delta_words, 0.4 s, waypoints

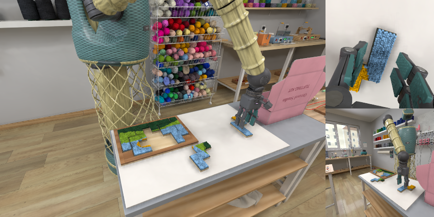R 402 469 659, 0 100 0, -94 0 -35, 53. Camera 537, 0 51 86, 100 1 0

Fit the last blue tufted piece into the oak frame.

R down 28 tipaway 0
